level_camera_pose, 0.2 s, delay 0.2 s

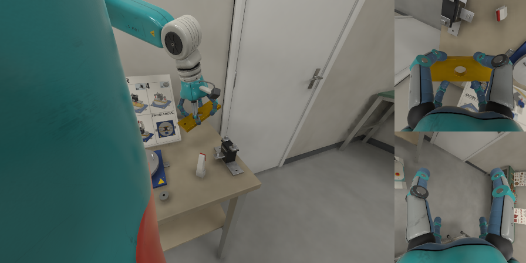R 406 -62 -280, 24 66 71, 97 -13 -20, 126, tips 0 -73 123, 72 0 123, 0 72 123, -72 0 123. L 7 188 402, 19 95 25, -8 27 -96, 69, tips 0 40 122, 40 0 123, 0 -42 123, -42 0 123. Base. Head 60 33. Camera 369, 0 54 84, 100 0 0
R602484180524566571597487480126t500500500i500500500m500500500r500500500 L502547351519595525492527404069t500500500i500500500m500500500r500500500 B500500500 E500500

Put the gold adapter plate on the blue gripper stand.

R601484180524566571597487480126 L501547350519595525492527404054t500467487i454501477m498547478r548501477 B461492592 E499500
